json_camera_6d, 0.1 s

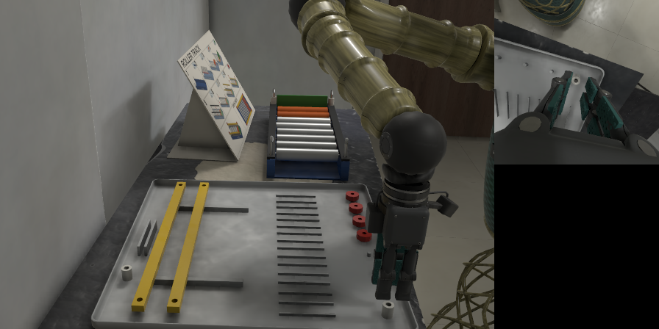R 222 180 827, -1 91 42, -6 42 -91, 26. Base. Camera 1335, 1 -91 -41
{"arm": {"position": [0.222, 0.180, 0.827], "rotation": [0.998, 0.037, -0.046, -0.058, 0.415, -0.908], "gripper": 0.026}, "base": [0.000, 0.000, 0.000]}

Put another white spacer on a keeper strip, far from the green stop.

{"arm": {"position": [0.222, 0.183, 0.828], "rotation": [0.998, 0.038, -0.046, -0.057, 0.411, -0.910], "gripper": 0.026}, "base": [0.000, 0.000, 0.000]}
